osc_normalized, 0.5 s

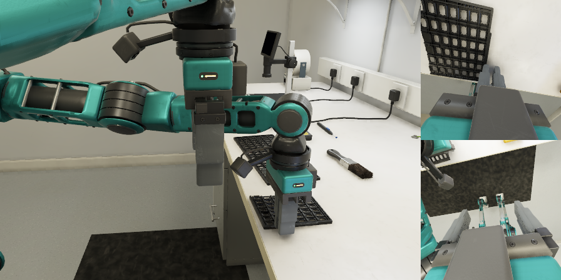R 475 -58 212, 0 0 -100, 0 -100 0, 94. L 626 56 19, 2 0 -100, 3 -100 0, 10. Camera 447 -430 376, 8 93 -36, 100 -9 0

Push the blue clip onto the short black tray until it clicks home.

[0.000, 0.000, 0.000, 0.000, 0.000, 0.000, -1.00, 0.011, 0.006, 0.088, 0.000, 0.000, 0.000, 0.79]
